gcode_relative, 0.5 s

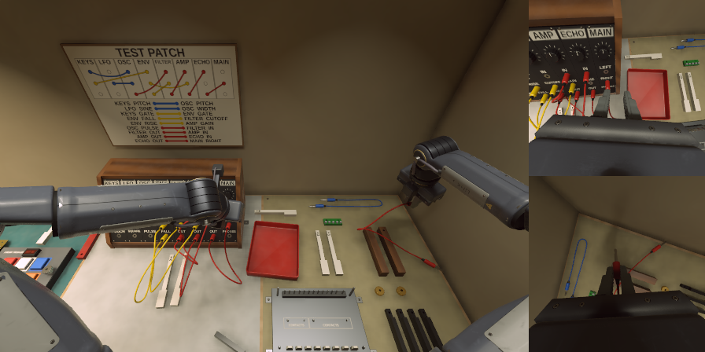R 546 -456 197, 17 -23 -96, -91 -41 -6, 12. L 483 99 215, 52 -9 -85, -17 -98 0, 24. Base. Head 0 42. Camera 57 -1 747, 74 0 -67, 0 -100 0

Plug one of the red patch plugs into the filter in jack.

T1 G91 G1 X-5.1 Y9.8 Z42.3 A2.9 B4.1 C20.2 S0.0
